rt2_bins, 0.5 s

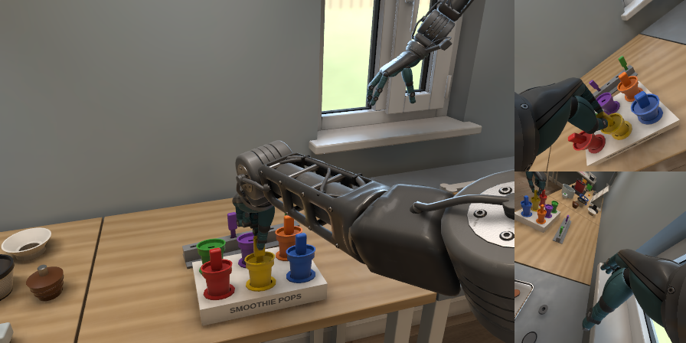R 355 -379 293, 0 0 -100, 91 42 0, 96, tips 15 -12 123, 21 106 124, 4 106 125, -13 107 122. L 511 232 150, 2 -1 -100, -65 76 -2, 1, tips 15 -35 124, 16 -58 126, 7 -45 64, -10 -43 57. Base. Camera 235 801 568, 40 -83 -40, -91 -42 -4

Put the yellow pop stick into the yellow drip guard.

0 128 128 128 128 128 128 0 128 128 128 128 128 128 128 128 128 128 128 128 127 128 121 128 128 128 255 129 128 128 128 128 128 128 128 128 128 128 128 128 128 128
